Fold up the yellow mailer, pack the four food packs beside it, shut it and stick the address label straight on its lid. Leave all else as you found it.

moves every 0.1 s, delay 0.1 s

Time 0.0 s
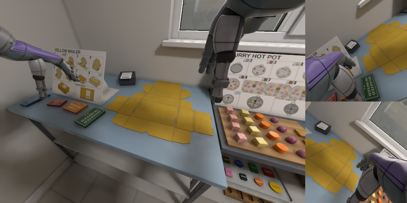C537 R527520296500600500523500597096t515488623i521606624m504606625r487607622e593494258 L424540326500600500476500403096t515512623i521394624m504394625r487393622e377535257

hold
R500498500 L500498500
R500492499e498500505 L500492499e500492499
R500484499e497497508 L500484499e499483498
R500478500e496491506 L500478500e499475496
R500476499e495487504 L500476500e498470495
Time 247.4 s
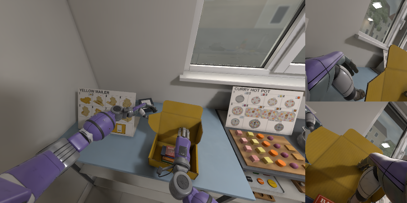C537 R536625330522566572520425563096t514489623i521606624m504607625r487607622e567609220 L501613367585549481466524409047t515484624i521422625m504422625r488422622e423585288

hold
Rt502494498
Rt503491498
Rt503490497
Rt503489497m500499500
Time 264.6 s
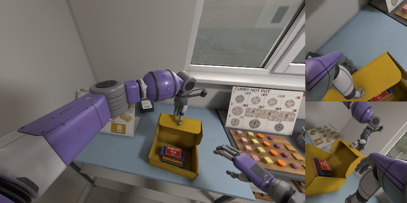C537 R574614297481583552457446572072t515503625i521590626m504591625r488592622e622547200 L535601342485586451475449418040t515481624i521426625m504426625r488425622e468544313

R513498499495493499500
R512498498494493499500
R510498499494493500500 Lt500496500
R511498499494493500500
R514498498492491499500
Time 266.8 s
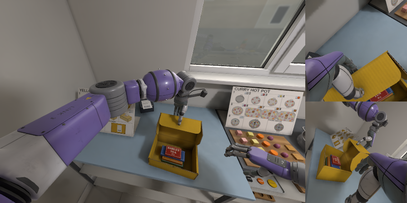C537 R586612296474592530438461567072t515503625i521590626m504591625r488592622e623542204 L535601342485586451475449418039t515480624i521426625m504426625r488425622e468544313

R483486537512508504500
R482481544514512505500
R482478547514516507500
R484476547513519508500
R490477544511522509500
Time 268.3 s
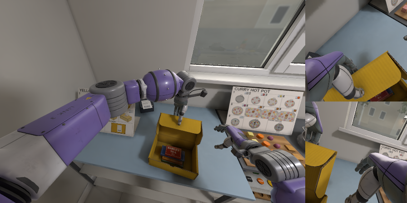C537 R578611321477590537536473589073t515503625i521591626m504591625r488592622e593596211 L535601342485586451475449418040t515481624i521426625m504426625r488425622e468544313

R488520468484498510500e473516492
R489515473488497509500e478511493
R492510479491498507500e484507495
R495506487494499504500e490504497
Re496502499
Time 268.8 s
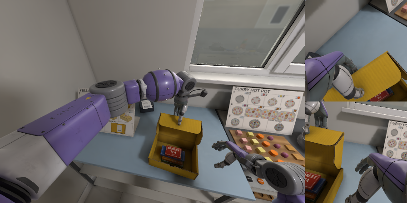C537 R572619305460591515536501593073t515503625i521591626m504591625r488592622e579604206 L535601342485586451475449418040t515481624i521426625m504426625r488425622e468544313

R500501499
hold
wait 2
Lt501497500
R493503502
R477511506500499500500
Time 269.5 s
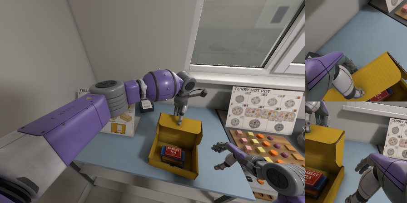C537 R572620304460591513535502593073t515503625i521591626m504591625r488592622e578604206 L535601342485586451475449418040t515481625i521426625m504426625r488425622e468544313

R466517509
R467517509
R475512506
R489506503
hold
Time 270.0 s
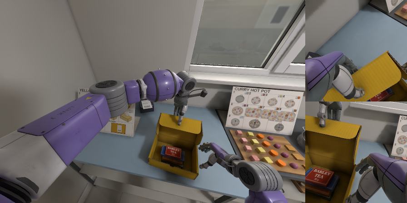C537 R558627308460591513535502594073t515503625i521591626m504591625r488592622e570608208 L535601342485586451475449418040t515481625i521426625m504426625r488425622e468544313

R500500500
hold
hold
L501501501e502511498
Lt500497499e503522496
Le504526494
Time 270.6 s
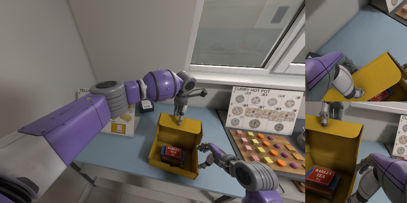C537 R557627308460591513535502594073t515503625i521591626m504591625r488592622e569608208 L535601342485586451475449418040t515481625i521426625m504426625r488425622e468545313

Le506525492
Le508524491
Le509523490
Le511522490
Lt501496500e512520489
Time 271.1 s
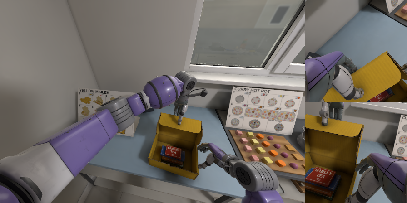C537 R557627308460591513535502594073t515503625i521591626m504591625r488592622e569608208 L535601342485586451475449418040t515481624i521426625m504426625r488425622e472558309

Le514519488
Le514517488
hold
Lt502497500
L500502500t502497500
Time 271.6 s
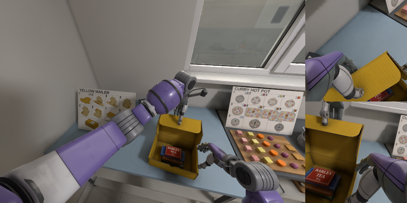C537 R557627308460591513535502594073t515503625i521591626m504591625r488592622e569608208 L535600342485586451475449418039t514480624i521426625m504426625r488425622e477566304

hold
hold
R500507499
R499513499 Lt501498500
R499513499
R500510500 L500502499501500500500
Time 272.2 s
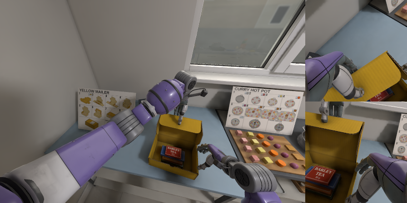C537 R557630308460591513535502594073t515503625i521591626m504591625r488592622e568608207 L535600342485586451475449418039t515480624i521426625m504426625r488425622e477566304

L497502491507500498500e483514498
L495501483514500495500e468522499
L493502477517501494500e465525496
Rt497506500i500497500m500498500 L493503476517501495500t502498500e469525492
R498508499t498508500i500496500 L493505477517500495500
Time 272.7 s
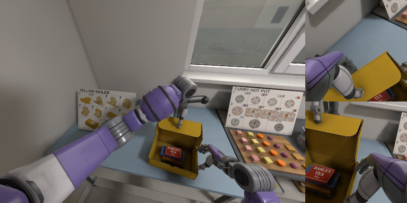C537 R558630308459590513535502594074t518502625i521591625m504591625r488592622e569608207 L534600337490594467473466410039t515480624i521426625m504426625r488425622e467573303

L493507478517500495500
L493508478517500495500
Rt497506501i499497501 L494510479517500494500
Rt497505500i499498500m500501499 L494511480517500495500t501499500
Rt497504500m500501500 L494513480518501495500
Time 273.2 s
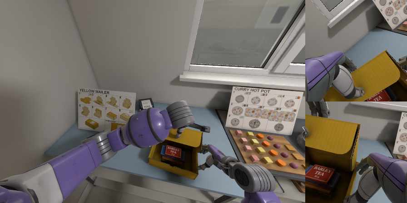C537 R558630308459590513535502594073t518502624i521591625m504589625r488592622e569608207 L530603326500600500471500404039t515479624i521426625m504425625r488425622e454585297

Rt498503500i500499500 L495515481518501495500t501500500
L495516482517500495500
L495518483517500495500m500501501e481512483
Rt497503500 L495519484517500495500e482510484
Rt497502500 L495520485518500495500t500501500
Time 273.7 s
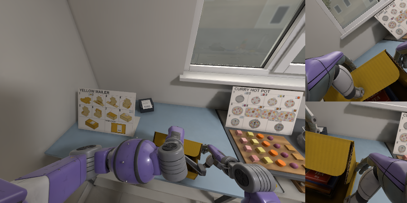C537 R558630308459590513535502594074t518502624i521591625m504590625r488592622e569608207 L527609317510594532473534410039t516480624i521425625m504425625r488425622e443592288

L496522486518500495500i499501501
L496522488517500495500
L496523489517500495500
L497524491518500495500t500499500e495508486
L498522493517500496500m499501499
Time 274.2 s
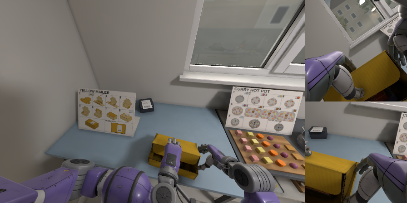C537 R558631308459590513535502594074t518501624i521590625m504590625r488592622e569608207 L525618310519577560478563426041t515481624i520426626m504425626r488425622e436598278

L499515496510501498500i500501499
hold
L500503501501500500500i501502499
Rm500501500
Lm501502500
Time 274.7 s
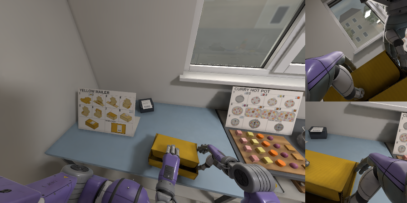C537 R558631308459590513535502594074t518501624i521590625m504590625r488592622e569608207 L525623308522566572481575437041t515481624i521426625m503426625r488425622e436600275

L500501502499500501500t500498501
L500500502493500503500
L500498503487500504500t500497500
L500497503483500505500
R498506499 L500497502483501505500m500501500e501495509
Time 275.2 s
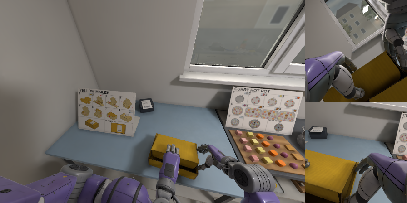C537 R558631308459590513535502594074t518501624i521590625m504591625r488592622e569608207 L525623308520573565479568430041t515482625i521426625m504426625r488425622e436600276

R498499499 L500498502483501506500t500495499
R500490499 L500499502483500506500
R509481495i500499500 L500500501483500505500t500494499
R519476489t500499500i500501500 L500501500483500505500
R524476486 L500503499483500506500i499500500e508495508
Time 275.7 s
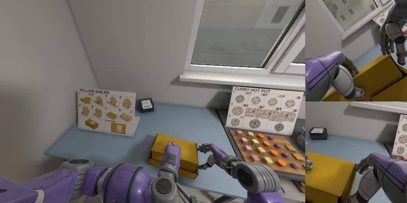C537 R559626307460591513535502594072t515504624i521590626m504591625r488592622e570608207 L524622307512592538473540413040t515481624i521427625m504426625r488425622e437598279

R525477486 L500504499483500506500
R516487492 L500505499483500505500t500501500i500499500
L500507499483500505500t500503500
R500500500 L500509499483500505500
L500511500484500505500
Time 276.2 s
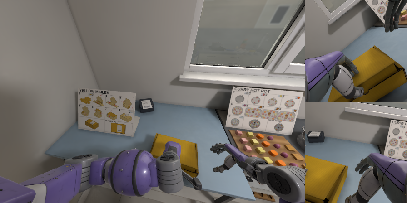C537 R568617302460591513535502594073t515503624i521591626m504591625r488592622e577604204 L524625306502600508470508405038t515478624i521426625m504425626r488425622e441596282

L500511500488500504500m500502499
L500509499494500502500
L499506499
L499501500499500500500m500499500
L500489500m500499501e502496507
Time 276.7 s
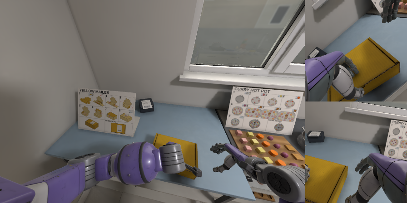C537 R568617302460591513535502594073t515503624i521591626m504591625r488592622e577604204 L524629305497600490470490405039t515480624i521425625m504427624r488425622e444596283

L501477500m500499501
L500472500
L500473500
L500483500
hold
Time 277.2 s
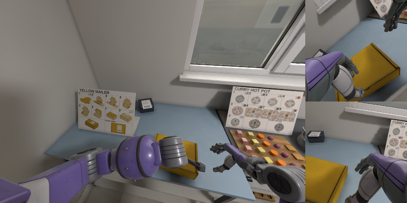C537 R568617302460591513535502594073t515503624i521591626m504591625r488592622e578604204 L524618305497599490470490405039t515480624i521426625m504426625r488425622e446594287

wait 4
L500500499
hold
hold
hold
Lt500501501i500499501m500499500
Lt500508502i500491502m500495501r500506498
Lt500519502i501483502m501484502r500520487
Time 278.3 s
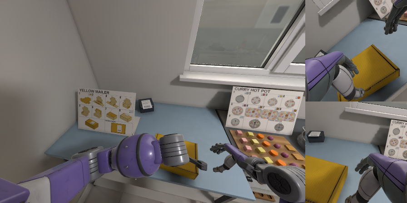C537 R568617302460591513535502594073t515503624i521591626m504591625r488592622e578604204 L524617304497599490470490405040t515480624i521425625m504426625r488425622e447593287

Lt500525499i502474499m502475500r502532468
Lt500524497i502478497m502474499r502527454
Lr502514462
hold
Lr501501493
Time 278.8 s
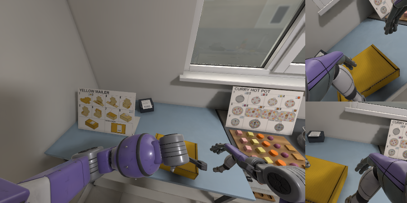C537 R568617302460591513535502594073t515503624i521591626m504591625r488592622e578604204 L524617304497599490470490405096t515511624i523396625m506396626r490460576e447593287

Lr500499495
R500499500500499499500 L499499503501500500500t500492501i500507501m500503499
R501497502500492497500 L495492515505498499500t500487501i500513501m500508499
R501494504500485496500 L492486528510496498500t500485501i500514501m500511500
R501493506499483495500 L489489539514494498500t500487500i500512500m500513500
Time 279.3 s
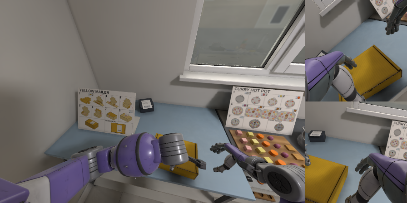C537 R568617302461591511530501595073t515503624i521591626m504591625r488592622e579604205 L523616307498600493471493405090t515505624i523402625m506398625r490459566e446593288

R501493506499483494500 L486495544516493498500t500487500i500512500m500513500e481490507
R500493505499482495500e516491516 L486498545516494497500t500487500i500511500m500512500e480491505
R500493504500482495500 L486498546517494497500t500487500i500512500m500512500e482493503
R500493504500482495500 L487499545517493497500t500489500i500512500m500512500e486495501
R500493505500482494500 L486499546517493497500t500492500i500505500m500512500
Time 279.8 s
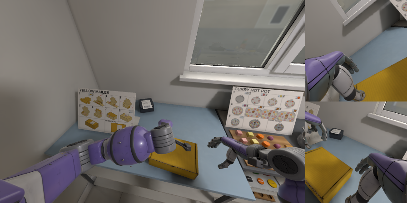C537 R569613304469595498498501600073t515503624i521591626m504591625r488592622e590598213 L516612331501598521482521404050t515485624i523421626m506417625r490459566e437588291

R500493505499483494500 L486499546516494497500t500498500i500505500m500505500
R500493505499483494500 L485500546516494497500t500498500m500505500
R500493505500482495500 L484501545516494498500i500503500m500501500e495497501
R500493505500482495500 L483502544515494498500t501491498i500506499m500505499r500500498e497497503
R500493504499482495500 L483503541513495499500t500499500i500501500m500501500r500501500e499498503
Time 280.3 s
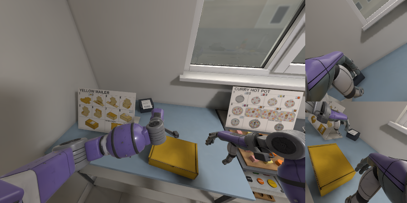C537 R569610306482598489465504594073t515503624i521591626m504591625r488592622e597592223 L508611357501587549495549413033t515477624i523430626m506429625r490459566e433586291

R500493504499483494500 L483504539511495500500i500499500r500500501e502499502
R500493505500483494500 L484503538511495500500e505498503
R500493505500483495500 L485503537511496500500e507498504
R500493504499482495500 L484504537511496500500e509498504
R500493504499482494500 L483504538511495500500e513498505
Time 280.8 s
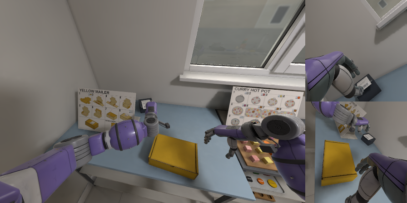C537 R570606308496599485437510577073t515503624i521591626m504591625r488592622e600587233 L499612379496575566502567425031t515476624i523431625m506430625r490459566e434585293

R499493504499482494500 L485505537510496500500
R499494504499483495500 L487508534508497500500
R500493504500483495500 L491510529505497500500
R500494503500484495500e507484513 L495512521
R500496502500490497500e507486507 L499508511
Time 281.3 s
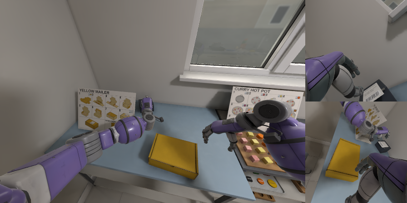C537 R570602311512598485417518552073t515503624i521591626m504591625r488592622e600581243 L491615398491563577507577437031t515476624i523431625m506430625r490459566e443584296

L500503503
R500500499500500500500
hold
R500502500 L500502500
R499510500499500500500e503506501 L500512499e502521492
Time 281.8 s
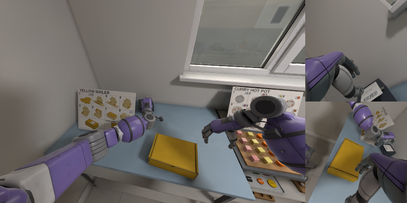C537 R570601311516598486413521545073t515503624i521591626m504591625r488592622e602578245 L491618401490563577507577437031t515476624i523431625m506430625r490459566e447583297

R499519499e507515502 L501523498499500500500e505543485
R500524499499500501500e509522502 L500528498e506553483
R501520500e509521502 L500519501e508548484
R500515501501500500500e507518503 L500512502e511541485
Re506510502 L500504502502500500500e513530486
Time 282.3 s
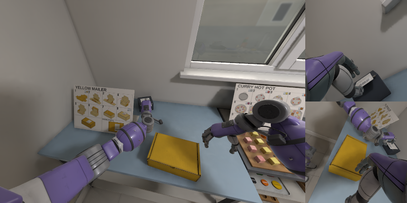C537 R569602306515598485413521544073t515503624i521591626m504591625r488592622e604577241 L490619396490565576507576436031t515476624i523430625m506430625r490459566e449593286

R500499501501500500500 L499496501e511514490
Le506502495
hold
L500503500
hold
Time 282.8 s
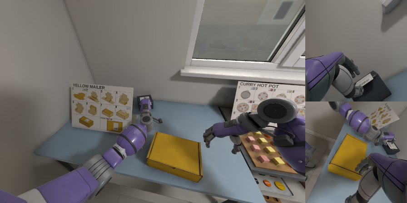C537 R569599305516598486413521545073t515503624i521591626m504591625r488592622e606575240 L489615395490563577507578437031t515476624i523430625m506430625r490459566e453597280

L501502502t500495500i500505500m500505500
L500505506
L499508510501500499500t500495500i500505500m500505500
L499509512t500496500i500505500m500505500
L499509511t500496500i500505500m500505500
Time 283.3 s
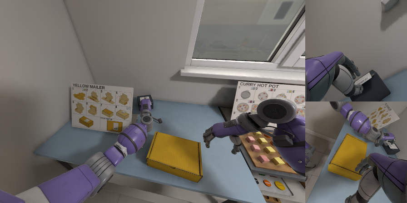C537 R569599305516598486413521545073t515503624i521591626m504591625r488592622e605575240 L489617397491563577508578438022t515472624i523435625m506435625r490459566e454596282

L498508511t500496500i500505500m500505500
L498507509t500496500i500505500m500505500
Lt500496500i500505500m500505500
L500501501t500496500m500502500
Lt500496500i500499500m500499500
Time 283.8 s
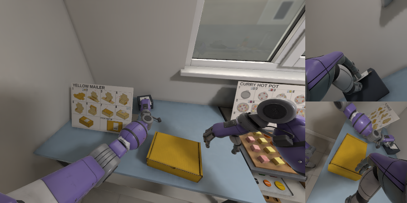C537 R569599305516598486413521545073t515503624i521591626m504591625r488592622e605575240 L488621402491562578508578438009t515466624i523443626m506442626r490459566e457592287

Lt500495500
Lt500495500
Lt500494500
Lt500496499i500503499m500503499
Lt501492497i499506498m500505498r500500498
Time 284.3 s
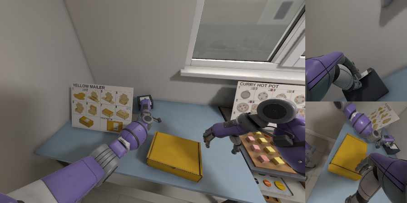C537 R569599305516598486413520545073t515503624i521591626m504591625r488592622e605575240 L488621402491562578508578438007t515462625i524441626m506440626r490459566e457592287

Lm500506498r500500497
L500500500
L501497497m500505498r500500497
L502493494i499506498m500505497r500500497
L502488491t500496499i499507498m500505498
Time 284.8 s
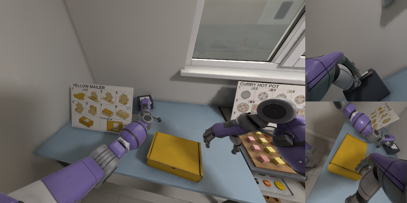C537 R569599305516598486413521545073t515503624i521591626m504591625r488592622e605575240 L488620402491562578508578438000t516457623i523442625m506442625r490459563e457592286

L503482489t500494498i499507498r500499497
L501479491t500493497
L501477493t501491497m499504499r500499497e491504496
L501474494t501490496i499505498m499505498e487500501
L502471493r500499498e488499502
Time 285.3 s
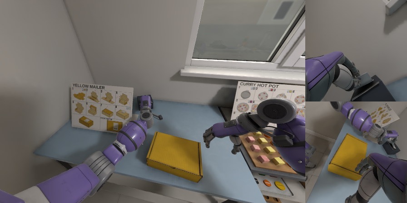C537 R568599305516598486413520545073t515503624i521591626m504591625r488592622e605575240 L489609397491563577508578438000t515457623i523446625m506445624r490458558e453596282

L502466494t501490496r500499498e492498502
L501471496
L500484498
hold
hold
